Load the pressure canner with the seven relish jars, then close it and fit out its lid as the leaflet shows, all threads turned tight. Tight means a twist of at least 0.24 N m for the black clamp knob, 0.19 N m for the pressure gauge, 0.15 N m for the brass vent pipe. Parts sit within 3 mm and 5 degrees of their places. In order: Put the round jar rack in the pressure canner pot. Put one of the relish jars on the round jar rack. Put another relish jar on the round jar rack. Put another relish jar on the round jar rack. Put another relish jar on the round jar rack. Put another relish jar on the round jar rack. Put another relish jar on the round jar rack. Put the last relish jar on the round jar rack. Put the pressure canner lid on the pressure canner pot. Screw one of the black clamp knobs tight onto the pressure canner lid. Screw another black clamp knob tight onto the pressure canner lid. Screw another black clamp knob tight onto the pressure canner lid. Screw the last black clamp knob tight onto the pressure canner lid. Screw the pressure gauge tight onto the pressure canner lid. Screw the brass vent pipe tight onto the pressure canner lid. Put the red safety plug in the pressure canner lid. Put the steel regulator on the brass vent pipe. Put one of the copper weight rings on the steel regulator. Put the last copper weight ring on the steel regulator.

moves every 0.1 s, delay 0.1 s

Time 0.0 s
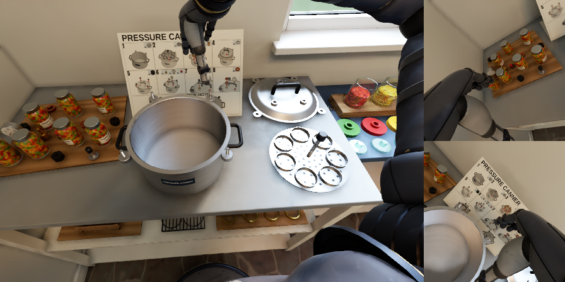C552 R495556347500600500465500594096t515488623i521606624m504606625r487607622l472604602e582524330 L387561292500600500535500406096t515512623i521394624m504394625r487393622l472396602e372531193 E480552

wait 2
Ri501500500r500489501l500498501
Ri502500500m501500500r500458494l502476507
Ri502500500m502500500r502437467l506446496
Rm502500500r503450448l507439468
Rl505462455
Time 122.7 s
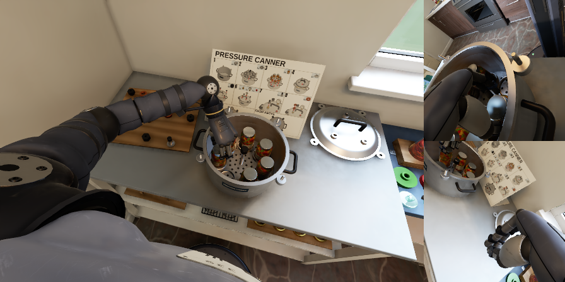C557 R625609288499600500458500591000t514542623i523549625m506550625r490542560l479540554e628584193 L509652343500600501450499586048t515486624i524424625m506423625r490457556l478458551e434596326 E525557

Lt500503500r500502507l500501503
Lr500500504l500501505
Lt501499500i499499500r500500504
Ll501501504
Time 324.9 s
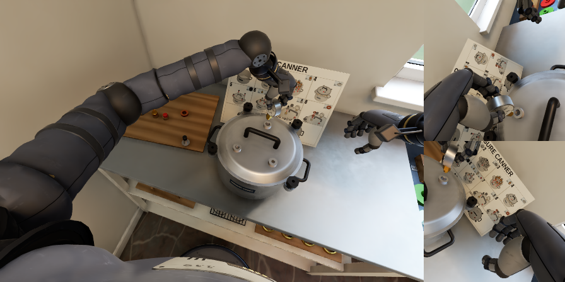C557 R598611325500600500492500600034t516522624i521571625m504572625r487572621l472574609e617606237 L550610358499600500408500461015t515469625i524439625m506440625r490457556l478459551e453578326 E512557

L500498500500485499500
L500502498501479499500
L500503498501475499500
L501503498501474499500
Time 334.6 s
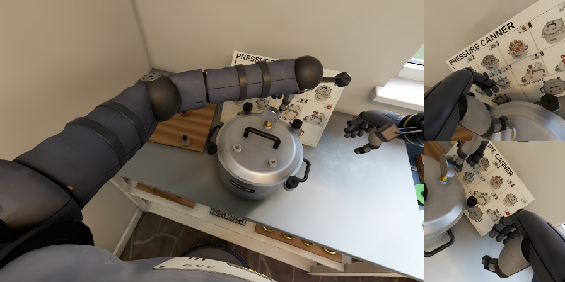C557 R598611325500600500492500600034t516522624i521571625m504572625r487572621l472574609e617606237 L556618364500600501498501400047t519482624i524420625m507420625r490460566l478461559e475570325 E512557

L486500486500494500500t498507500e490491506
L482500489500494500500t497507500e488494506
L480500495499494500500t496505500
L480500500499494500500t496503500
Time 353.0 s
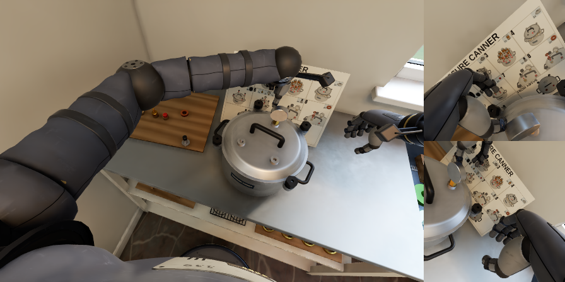C557 R598611325500600500492500600034t516522624i521571625m504572625r487572621l472574609e617606236 L555618371500600501463501407046t514481624i524420625m506419625r490460566l479461560e468567328 E512557

L499500480499510500500t499507501
L504500481499510500500t501507501
L510500483500509500500t503506501
L514500485500509500500
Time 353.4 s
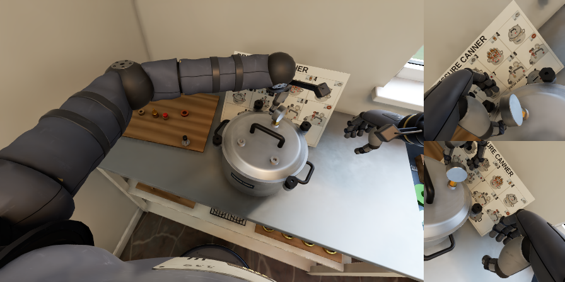C557 R598611325500600500492500600034t516522624i521571625m504572625r487572621l472574609e617606237 L555618363500600500449500414052t511487624i524420625m506419625r490460566l479461560e462568329 E512557

L518500488500510500500t504503500
L519500494500509500500t505501500
L520499499500509500500
L518499504500509500500t505497500
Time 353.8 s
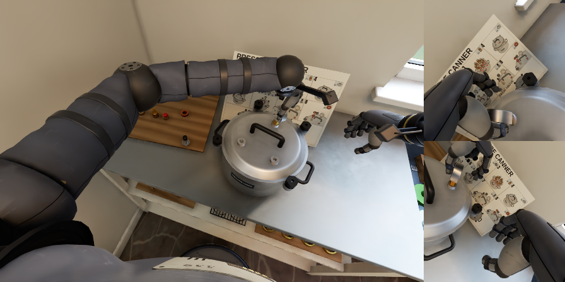C557 R598611325500600500492500600034t516522624i521571625m504572625r487572621l472574609e617606237 L562618360500600500438500421057t513492624i524420625m506419625r490460566l479461560e466568328 E512557

L516499509500509500500t504496500
L512500513500509500500t503494500
L506500516500509499500t501493500
L500500517500509499500t499492500
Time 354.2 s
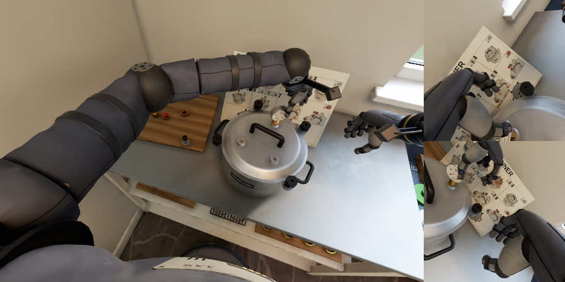C557 R598611325500600500492500600034t516522624i521571625m504572625r487572621l472574609e617606237 L568617364500600500427500432055t519490624i524420625m506419625r490460566l479461560e472567327 E512557

L495500515500509500500t497493500
L490500513500510500500t496495500
L485500510500510500500t495498500e486498504
L482501505500509500500t494501499
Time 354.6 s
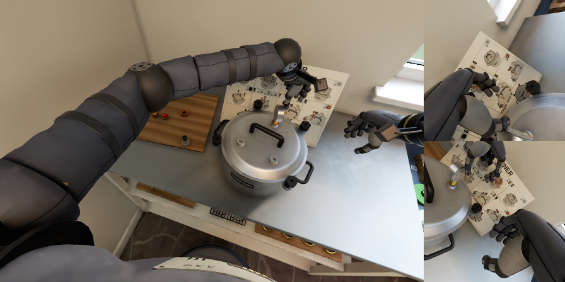C557 R598611325500600500492500600034t516522624i521571625m504572625r487572621l472574609e617606237 L565617369500600500418500443046t519481624i524420625m506419625r490460566l479461560e470567327 E512557

L481501498500509500500t494504500
L482501492500510500500t495506500
L485501487500510500500t497508500
L490500483500509500500t500507500
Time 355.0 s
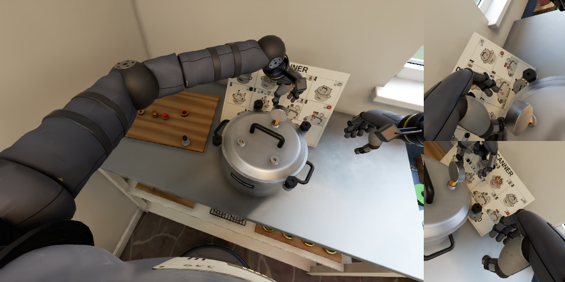C557 R598611325500600500492500600034t516522624i521571625m504572625r487572621l472574609e617606236 L559617367500600500411500455048t511483624i524420625m506419625r490460566l479461560e462568329 E512557

L495500480500509500500t502507500
L500499479500510500500t503505500
L506500481500509500500t504504501
L510500483500509500500t505502501
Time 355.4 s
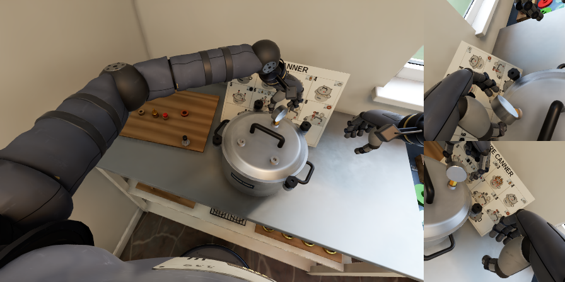C557 R598611325500600500492500600034t516522624i521571625m504572625r487572621l472574609e617606237 L558617360500600501406500466054t511489624i524420625m506419625r490460566l479461560e459569329 E512557

L515500485499509500500t505500501
L517499490499509500500t505498500
L518499496500509500500t504496500
L518500501500510500500t503495500
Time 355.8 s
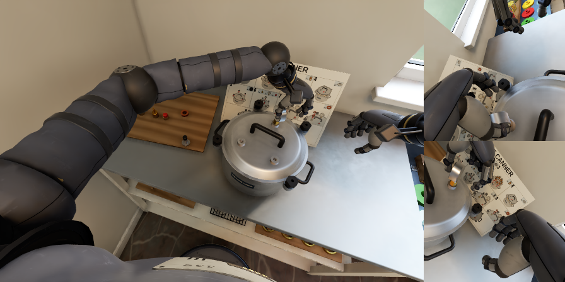C557 R598611325500600500492500600034t516522624i521571625m504572625r487572621l472574609e617606237 L564617355500600500402500479057t515492624i524420625m506419625r490460566l479461560e463569328 E512557

L515500506500510500500t502494500e522495496
L512500510500509500500t500492500e521492496
L507500514501509500500e518490497
L502500516500509500500t496493500e516489497
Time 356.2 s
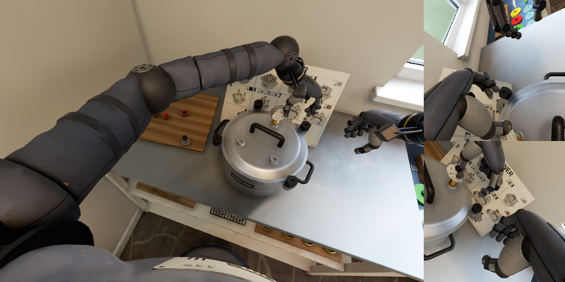C557 R598611325500600500492500600034t516522624i521571625m504572625r487572621l472574609e617606237 L570617358500600500400500495052t520487625i524420625m506419625r490460566l479461560e474567326 E512557

L495500517500509500500t495496500e511491498
L490500516500509500500t493499500e506495498
L485501511500510500500t494503500e500499500
L481501507500510500500t495505500e492499502
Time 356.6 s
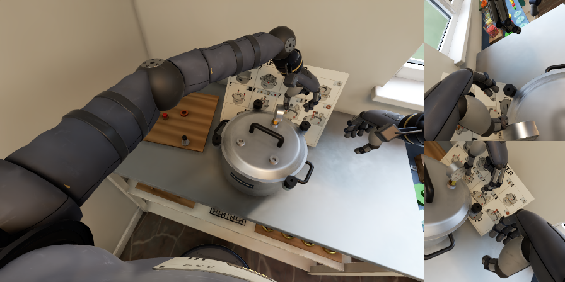C557 R598611325500600500492500600034t516522624i521571625m504572625r487572621l472574609e617606237 L568617363500600500400500507045t516480624i524420625m506419625r490460566l479461560e478564325 E512557

L479501501500509500500t497507500e485500505
L479501495500509500500t499508500
L482500489500510500500t501507500
L486500485500509500500t503506500
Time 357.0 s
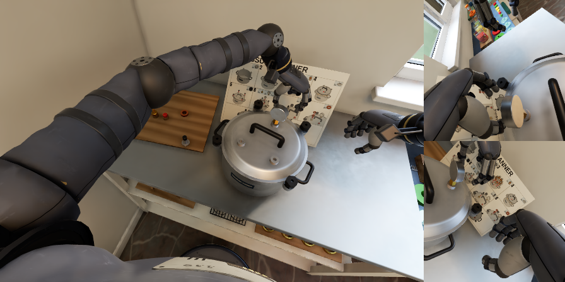C557 R598611325500600500492500600034t516522624i521571625m504572625r487572621l472574609e617606236 L560617362500600501403500523051t511486624i524420625m506419625r490460566l479461560e471565327 E512557

L491500481500509500500
L496500480500509500500t504503500
L502499480499509500500t505501500
L504499484499509501500
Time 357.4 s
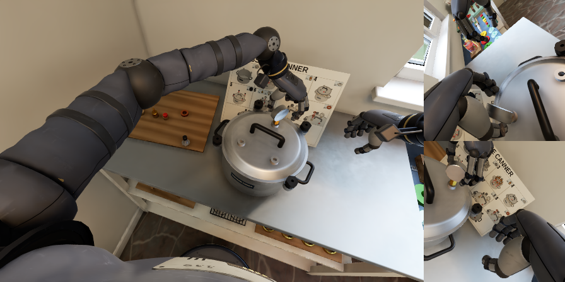C557 R598611325500600500492500600034t516522624i521571625m504572625r487572621l472574609e617606237 L558617354500600500406500535056t513491624i524420625m506419625r490460566l479461560e468566328 E512557

L498499503500506500500t505498501
L491499522t504496501
L491499521t501496500
L496499509t498497500
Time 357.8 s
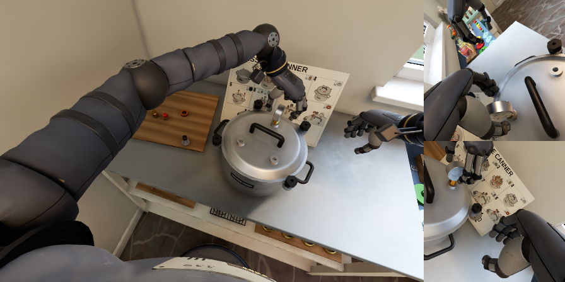C557 R598611325500600500492500600034t516522624i521571625m504572625r487572621l472574609e617606237 L556617358500600500409500540053t517488625i524420625m506419625r490460566l479461560e470566328 E512557

hold
hold
hold
L500500500
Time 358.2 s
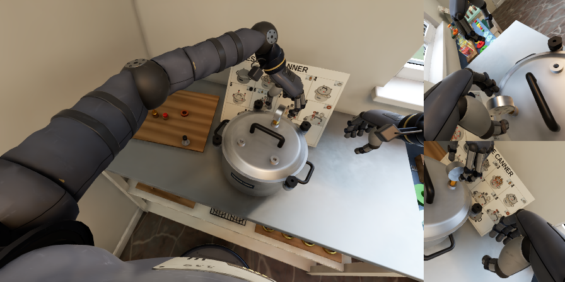C557 R598611325500600500492500600034t516522624i521571625m504572625r487572621l472574609e617606237 L556617359500600500408500540052t515486625i524420625m506419625r490460566l479461560e470566328 E512557

L500501500500502500500t500495500i500505500m500505500
L500503500500507500500e509495498
L500503499500510500500i500505500m500505500
L501503499500510500500t500496500i500505500m500505500e516493497
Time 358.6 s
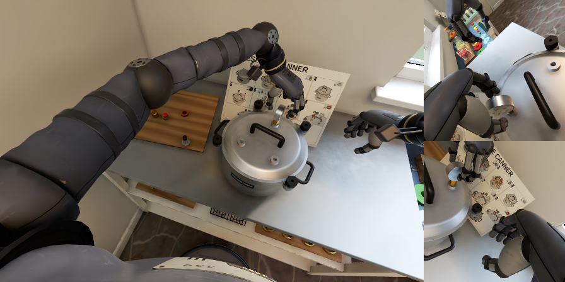C557 R598611325500600500492500600034t516522624i521571625m504572625r487572621l472574609e617606237 L556617359500600500411500546043t515482625i524424625m506424625r490460566l479461560e472565327 E512557

L501503498500508500500t500496500i500505500m500505500
Lt500496500i500505500m500505500
Lt500495500i500505500m500505500
Lt500495500i500504500m500505500
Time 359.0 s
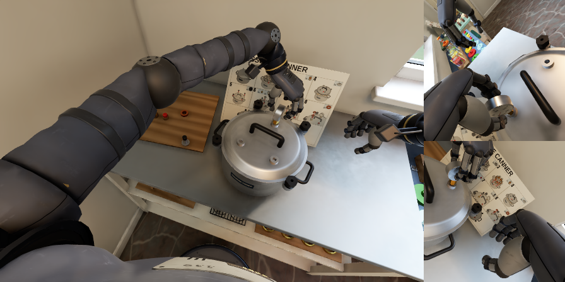C557 R598611325500600500492500600034t516522624i521571625m504572625r487572621l472574609e617606237 L556618358500600500416500554033t515478625i524430625m506430625r490460566l479461560e476563326 E512557

Lt500495500i500504500m500505500
Lt500495500i500504500m500505500
Lt499495500i500505500m500505500
Lt499495500i500505500m500505500
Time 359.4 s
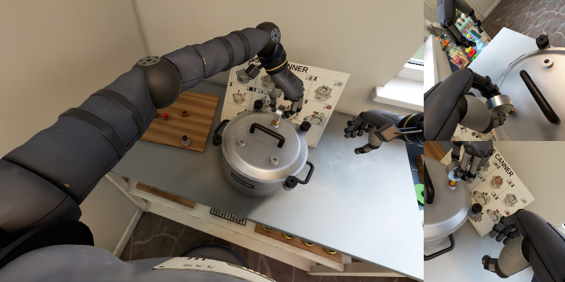C557 R598611325500600500492500600034t516522624i521571625m504572625r487572621l472574609e617606237 L556618358500600500416500554020t515471625i524436625m506437625r490460566l479461560e476563326 E512557

Lt500495500i500505500m500503500
L499500501500498500500t500498499i499501500m500501499
L499500501500495500500t501492497i499503499m500504498r500500499l500500499
L499500500500492500500t501485495i498506497m500507496r500500497l501500497
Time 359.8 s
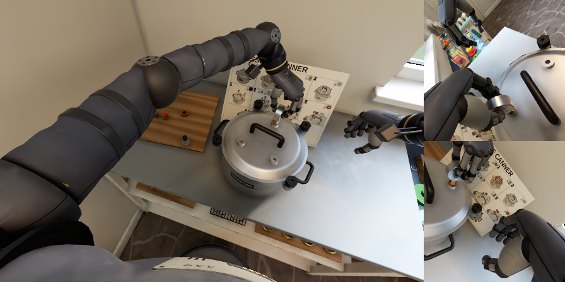C557 R598611325500600500492500600034t516522624i521571625m504572625r487572621l472574609e617606237 L556618358500600500414500551017t515470624i524438626m506438626r490460566l479461560e475564327 E512557

L499500500500489500500t502482494i499508497m499509496
L500499500500486500500t502483495r500500497l501499497
L500499500500483500500r500500497l501500497
L499499501500481500500l500500498
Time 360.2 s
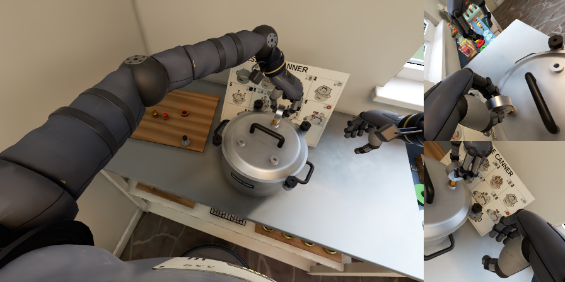C557 R598611325500600500492500600034t516522624i521571625m504572625r487572621l472574609e617606237 L556618358500600500406500533015t514469624i524439625m506438625r490460562l479461556e468564328 E512557

L499499501500478500500r500500497l500500498
L500499501500476500500
L499499500500474500500m500510496r500499497l500499498
L499500500500472500500
